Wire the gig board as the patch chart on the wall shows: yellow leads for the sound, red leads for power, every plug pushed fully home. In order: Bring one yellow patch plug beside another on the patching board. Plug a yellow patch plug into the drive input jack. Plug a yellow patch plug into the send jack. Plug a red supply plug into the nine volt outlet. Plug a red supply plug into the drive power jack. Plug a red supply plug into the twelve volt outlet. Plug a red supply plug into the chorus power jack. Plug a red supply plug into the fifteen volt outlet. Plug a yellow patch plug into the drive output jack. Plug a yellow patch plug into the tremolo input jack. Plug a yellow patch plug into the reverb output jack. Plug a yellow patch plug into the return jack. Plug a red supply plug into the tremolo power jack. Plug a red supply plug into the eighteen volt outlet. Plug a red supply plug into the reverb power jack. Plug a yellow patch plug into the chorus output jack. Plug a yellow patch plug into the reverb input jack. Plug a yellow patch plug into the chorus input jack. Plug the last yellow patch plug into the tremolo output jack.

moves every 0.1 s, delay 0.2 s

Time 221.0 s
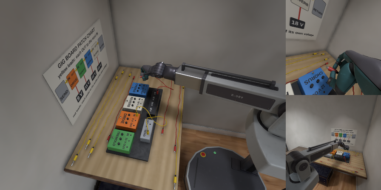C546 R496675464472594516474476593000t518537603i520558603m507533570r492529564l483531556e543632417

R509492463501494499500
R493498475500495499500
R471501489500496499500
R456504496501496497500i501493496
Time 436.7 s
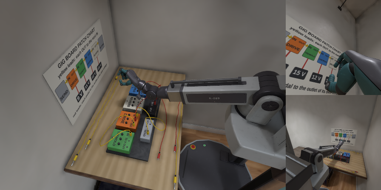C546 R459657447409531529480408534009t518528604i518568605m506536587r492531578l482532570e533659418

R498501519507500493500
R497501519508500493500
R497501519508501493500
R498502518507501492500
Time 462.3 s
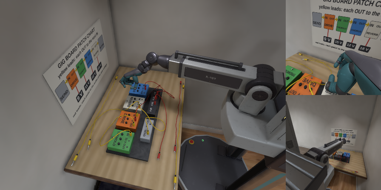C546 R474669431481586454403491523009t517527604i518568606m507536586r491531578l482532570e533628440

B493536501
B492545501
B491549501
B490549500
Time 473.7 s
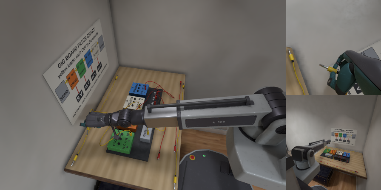C546 R425680376438572531422443475000t518536604i520559604m507532570r492529564l483531556e502651368

R505476506503500512500t500511494i501489493
R505477506504500511500t501512493i502488493
R504481506506499510500
R504483506507499508500
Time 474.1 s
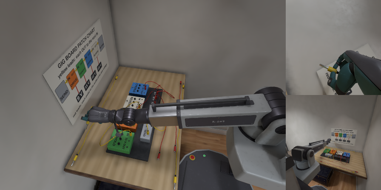C546 R427669379426558534433431472000t517536604i519559604m507532570r492529564l483531556e507651370

R504484505508499508500t501510494i502491495
R504485505508498507500t501509495
R504487505509498506500t501505497i501495498
R504489506509498506500
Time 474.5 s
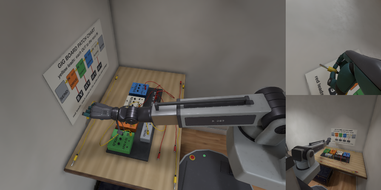C546 R429662380419545538442428463000t517536604i519559604m507532570r492529564l483531556e509650371

R504489506509498506500t500505497
R504490505509498506500i501494497
R504492505509497506500
R504493506509497505500
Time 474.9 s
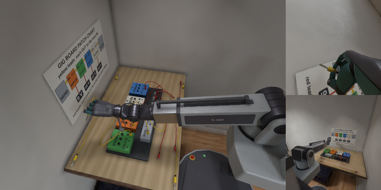C546 R431656382415533541449429452000t518536604i519559605m507532570r492529564l483531556e511650374

R504494507510497505500
R505495506510497505500
R506497506509496504500
R507498507509496504500
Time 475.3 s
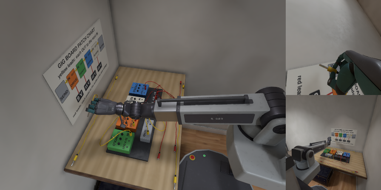C546 R432653384411520541457433440000t517536604i519559605m507532570r492529564l483531556e513652378

R507499507510496504500
R508499507510496503500
R511499507509496503500
R513500506509496503500
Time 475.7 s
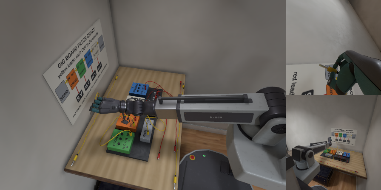C546 R436652387408510538464440428000t517536604i519559605m507532570r492529564l483531556e515653384

R513500507510496503500
R513500507510495502500
R515500507509495502500i501494496
R517500506509495502500
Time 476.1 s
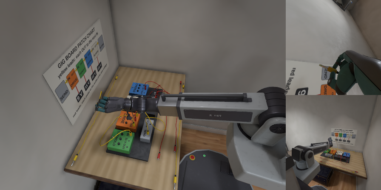C546 R441652389405501532472450418000t517536604i519559605m507532570r492529564l483531556e520654389

R517500507510495502500t501507496i501493496
R517499507510494501500t501508495i501492495
R519499507510494501500t501509494i501490494
R520500506510494501500t501511494
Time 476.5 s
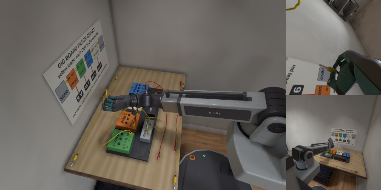C546 R449651391403494525480462410000t518536604i520559604m507532570r492529564l483531556e525654396

R520500506510494501500t502512493i502489493
R515500505507495500500t501512493
R507500503
R501500501501499500500t501510493i497492495
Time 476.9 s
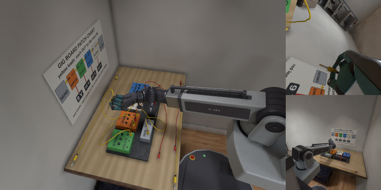C546 R457651392402490516488474404000t518536604i524558603m507532570r492529564l483531556e531652401

R499500501t502507495i495496498
Rt503506496i496497500
R501500501t502505496i499496499
R510501503504497499500
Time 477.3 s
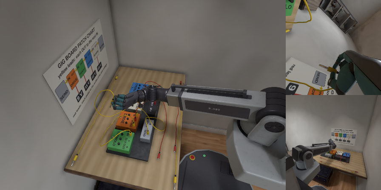C546 R457651393402490514489475404000t518536604i519559604m507532570r492529564l483531556e531652402

R519502504509494499500i501494496
R524502505511492499500i502493496
R524502505511492498500t500506496i502492495
R523506505510492497500t500508496i502491495
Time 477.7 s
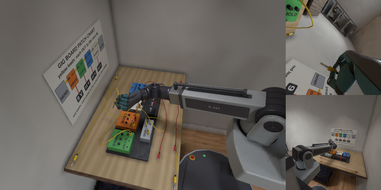C546 R464651393401489506495485401000t519536603i519560604m507532570r492529564l483531556e536650406

R523510504509492496500t500509495i501490494
R524513503508492495500t500510494i501489493
R525514503508492494500t500511494i502488493
R530522503508490492500
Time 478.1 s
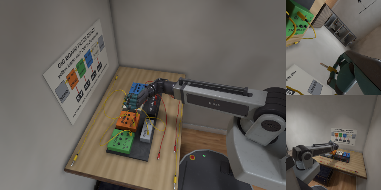C546 R475655394400494494506498400000t518536603i519559604m507532570r492529564l483531556e542648411

R536532502509488489500
R537538502508487487500t501512493
R536540501506487486500
R535541501504487485500
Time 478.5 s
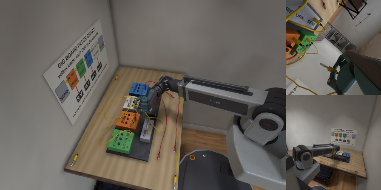C546 R489668394403509479522508403000t518536604i519559604m507532570r492529564l483531556e550650416

R532540501503488485500
R524535501501491487500
R515530501499494490500
R507524500498496494500
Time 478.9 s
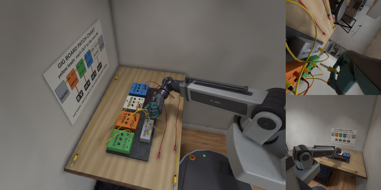C546 R503684394411527465538506408000t518536604i519558604m507532570r492529564l483531556e553656421

R501518500498498496500
R499510500t501510494i502491495
R499504501t500506496i501494497
Rt500505497i500495498
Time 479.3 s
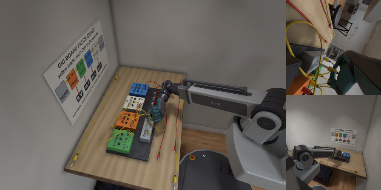C546 R505692394414532461542502409000t518536604i519559604m507532570r492529564l483531556e552662422

hold
Ri501495497
hold
R499500500
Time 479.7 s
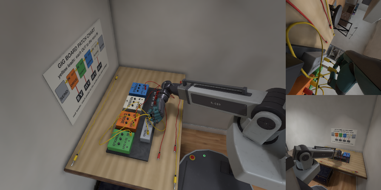C546 R505693394414532461542502409000t517536604i519559605m507532570r492529564l483531556e552662422

hold
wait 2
R500502501499500500500
R502503502497500499500
R506503504
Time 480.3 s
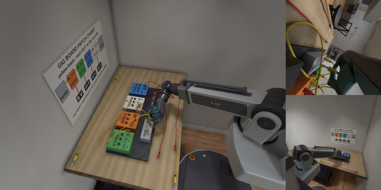C546 R505693394414532461542502409000t517536604i519559604m507532570r492529564l483531556e552663422

R509502505
R508501505
R505500504
R500500501
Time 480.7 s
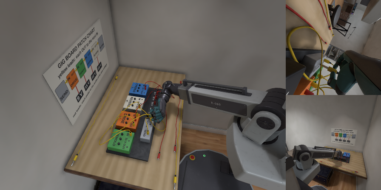C546 R508693395414532460542499409000t517536604i519559604m507532570r492529564l483531556e554664424

R497500498
R493500495
R491500494
R493500496
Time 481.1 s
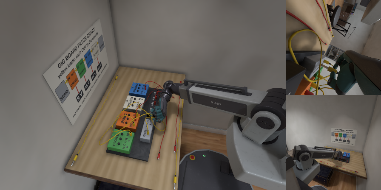C546 R508693395414532460542499409000t517536604i519559604m507532570r492529564l483531556e553664423

R496500498
hold
hold
hold
